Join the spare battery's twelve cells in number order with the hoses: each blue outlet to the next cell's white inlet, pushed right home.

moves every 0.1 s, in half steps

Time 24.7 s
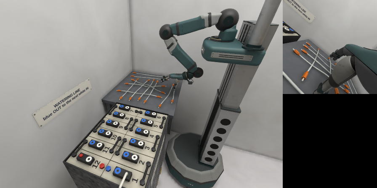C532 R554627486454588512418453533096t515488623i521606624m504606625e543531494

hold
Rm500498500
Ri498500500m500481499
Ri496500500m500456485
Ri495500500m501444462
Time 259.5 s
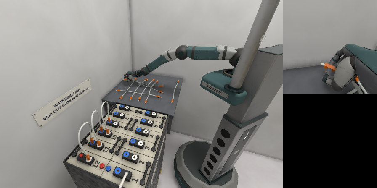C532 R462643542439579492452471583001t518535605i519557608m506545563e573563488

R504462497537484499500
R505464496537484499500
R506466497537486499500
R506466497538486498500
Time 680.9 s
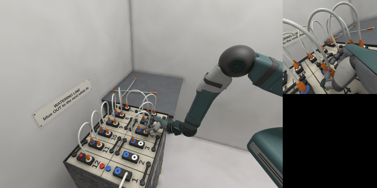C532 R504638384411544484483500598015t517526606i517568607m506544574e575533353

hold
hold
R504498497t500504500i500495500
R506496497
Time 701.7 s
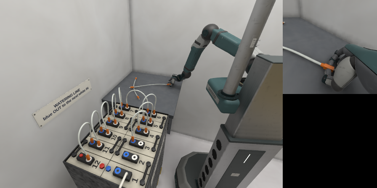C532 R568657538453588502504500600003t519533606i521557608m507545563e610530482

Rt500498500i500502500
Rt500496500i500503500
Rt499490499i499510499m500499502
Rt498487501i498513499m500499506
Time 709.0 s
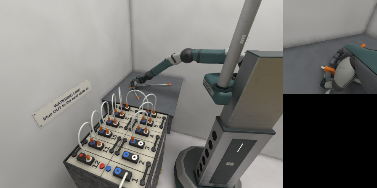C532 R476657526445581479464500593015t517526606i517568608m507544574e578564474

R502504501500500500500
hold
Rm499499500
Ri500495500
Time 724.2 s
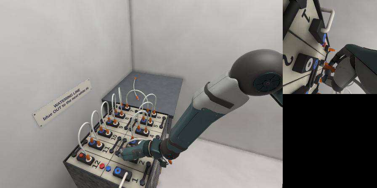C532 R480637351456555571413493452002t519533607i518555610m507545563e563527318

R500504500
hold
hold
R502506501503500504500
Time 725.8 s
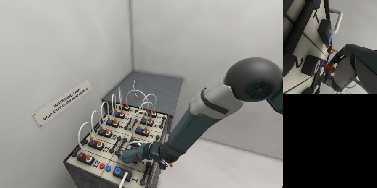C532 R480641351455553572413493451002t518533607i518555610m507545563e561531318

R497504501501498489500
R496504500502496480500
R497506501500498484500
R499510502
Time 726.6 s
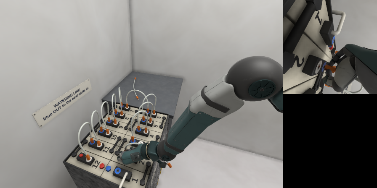C532 R479643350459556572414501449002t516534607i518556610m507545563e561530318

R506524501
R505526503
R506528501t505523483i507471476
R506524501
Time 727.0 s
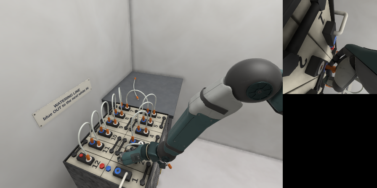C532 R479644351459556572414501449002t515534607i518556609m507545563e561531318

hold
R506524501
hold
hold
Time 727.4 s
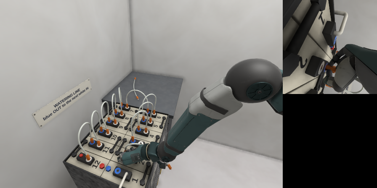C532 R479644351459556572414501449002t515534607i518556610m507545563e561532318

R504512502
R502500501
R502498501
hold
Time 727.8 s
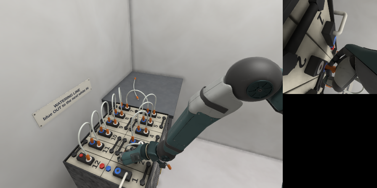C532 R479644351459557571414502449002t516534607i518556610m507545563e561531318

hold
Rt503518488i505478484
Rt501506497i501493496
Rt500499500i500501500
Rt500496500i500503500
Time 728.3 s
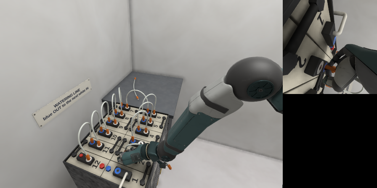C532 R480644350459557572414502449004t516533608i518558610m507545563e561530318

R499502502t500494501i500506499m500500501
Rt500488499i499514498m500499505
Ri498511498m500500506
Rt501498499i499506499m499500506
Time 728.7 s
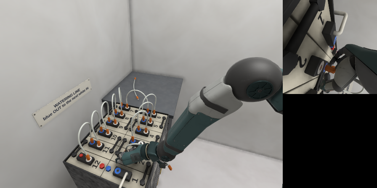C532 R479644351459557572414502449021t516521607i517570608m507544568e561531318

R505498498499500502500i500500499m499500506
R518492487493504501500m499499506
R538484475484506500500m500499506
R561476467477512501500m500500503
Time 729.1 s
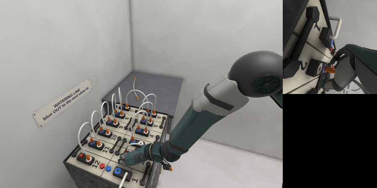C532 R485642347461562568412498452016t517525607i517569608m506543575e562527317

R578476465470516502500m500500501
R585478469467520502500m500500499
R587480474467520502500
R587482481468522501500
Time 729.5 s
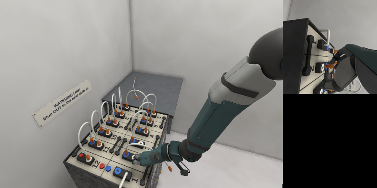C532 R502638340468575557407487466016t517525607i517569607m506543574e567516316

R587482486468524501500
R588484489470524502500
R586484492471524503500
R584484496472526501500
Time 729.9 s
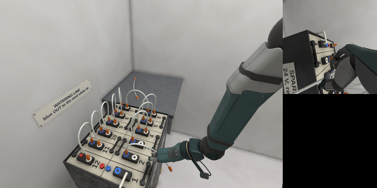C532 R520635337476586545403480486016t517525607i517569607m506543574e574507316

R580484503472528501500
R576482511474528502500
R566482520476530503500
R553480533478532502500
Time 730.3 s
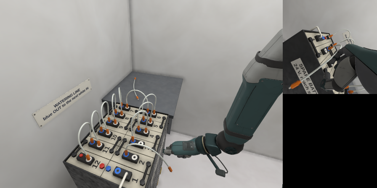C532 R535631339482593533403478510016t517525607i517569607m506543574e581501318

R538480548478532502500
R522478560480532503500
R510480565482532504500
R507480563482530504500
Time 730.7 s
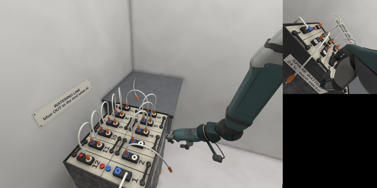C532 R539627350486596523409478535016t517525607i517569607m506543574e588496322

R508482557484528505500
R515484544486524504500
R518486530492516502500
R512492516497508501500
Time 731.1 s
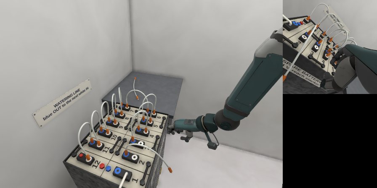C532 R542624357486598517416480550016t517525607i517569607m506543574e593493325

hold
hold
R502500501500500500500
hold
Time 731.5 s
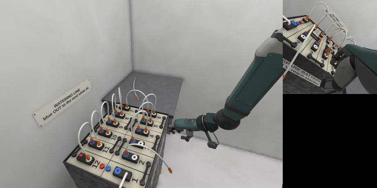C532 R542624358486598516416480550016t517525607i517569607m506543574e594493325

R501502498499502502500
R499514497494506503500
R501528494488512505500
R502538492482518508500
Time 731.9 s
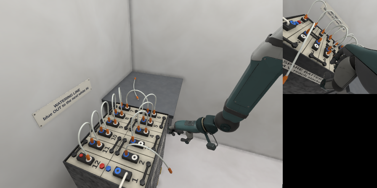C532 R542628356484598512419481556016t517525607i517569607m506543574e592495326

R503546490479522514500
R506550489476524514500
R507550488474526513500
R507550488474526513500
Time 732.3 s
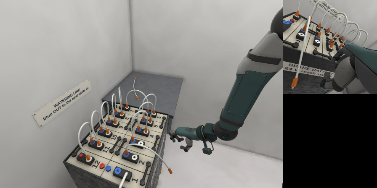C532 R543638354476597498433485572016t517525607i517569607m506543574e585503331

R507550488476526514500
R508550489476526514500
R508552489474526513500
R508552489475526512500
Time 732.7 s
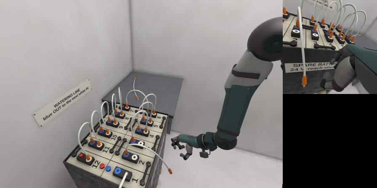C532 R544648351465593487449493586016t517525607i517569607m506543574e579513335

R507552488475526512500
R505552487476526514500
R505552487476526514500
R503554486475526512500
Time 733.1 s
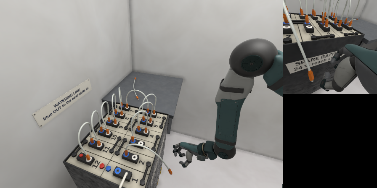C532 R544659348453586479466504594016t517525607i517569607m506543574e573525338

R499552486475524512500
R496546486478522511500
R492536489481518510500
R489526492487512507500
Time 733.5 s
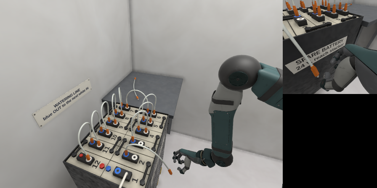C532 R543668345444579474479517596016t517525607i517569607m506543574e569536339

R489516494491508504500
R493508496
R498502499
hold
hold
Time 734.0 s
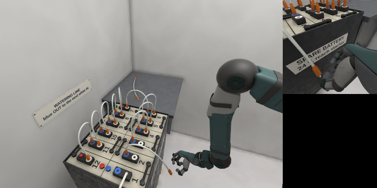C532 R541669344442577473481519596016t517525607i517569607m506543574e568538338

R488500489494498494500
R476500478490496490500
R468504476491494491500
R469508481496494495500
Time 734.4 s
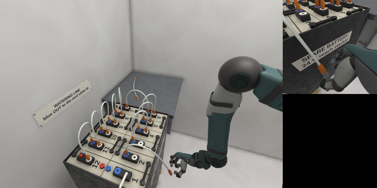C532 R538669340447578468480525595016t517525607i517569607m506543574e566535335

R479508489497496496500
R485506494498496499500
R493504496500498500500
hold
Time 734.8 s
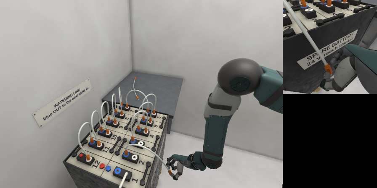C532 R534671339448579466478526594016t517525607i517569607m506543574e565536333

hold
hold
R498504499
R496508498
R497506496500498500500
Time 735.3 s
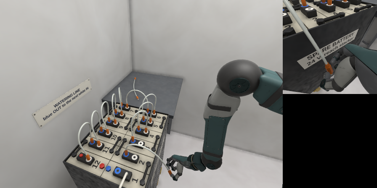C532 R534672338448578466477526594016t517525607i517569607m506543574e565537333

hold
R500500500
hold
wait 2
Rt501505499i501495500
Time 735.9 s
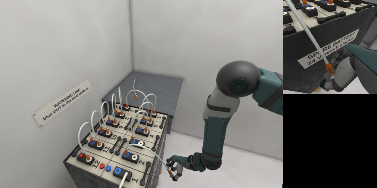C532 R534672338449579466477526594016t517525607i517569607m506543574e565537332

hold
Ri500495500
Rt500502500i500495500
Ri500495500
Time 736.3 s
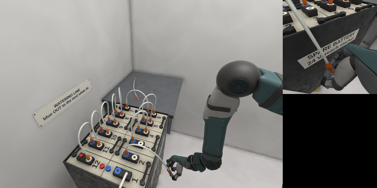C532 R534672338449579466477526594009t518530606i518563608m506543574e565537332

Rt500497500i501495500
Rt500496500i501495500
Ri501495500
Ri500495500
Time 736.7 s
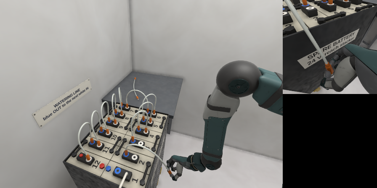C532 R534672338449579466477526594008t518527606i519557608m506543574e565537332

Ri500495500
Ri500495500
Rt500506498i501496497
Rt501517493i503488490m500500498
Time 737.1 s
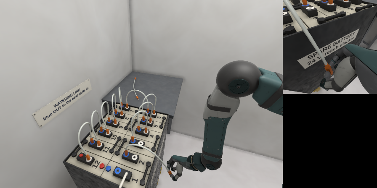C532 R534672338449579466477526594007t518527606i519553608m506543574e565537332

Rt503525487i505481483m500500497
R502496501t503524486i506478481m500500497
R502492501t502525485i506474479m500500497
R500488500m500500497
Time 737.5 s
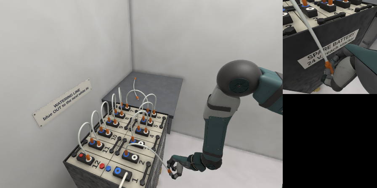C532 R534671338449579466477526594001t521533606i519555608m506543571e565537332

R500486500m500500497
R500488500m500500497
hold
R500498500i507473477m500500497
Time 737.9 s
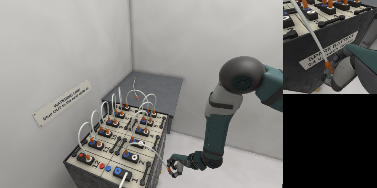C532 R534669338449579466477526594001t521534606i519555609m506543567e565534332

hold
Rm500500497
R500492500
R500470500500502504500
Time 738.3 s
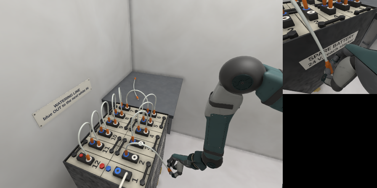C532 R534669338449579466477526594001t521534607i518555609m506543564e565534332

R499442502501502510500t499522484m500501499
R495414504505504516500
R491398509507504520500
R481390515508506523500
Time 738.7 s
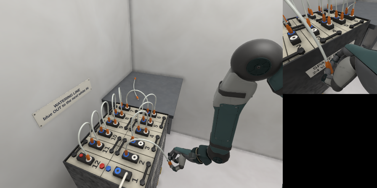C532 R533653339440574469477520595001t520534606i518556609m506544563e570522330

R470394522507506524500
R458400532507506524500
R447412539505508523500
R434430551505508525500
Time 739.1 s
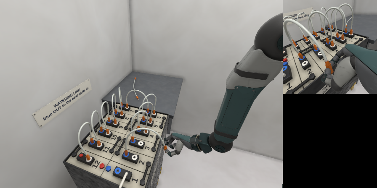C532 R524632346427564476479512597001t520534606i518556609m506544563e577509327

R423454558507508524500
R415486565507506524500
R420516564507506524500
R440542552506506522500
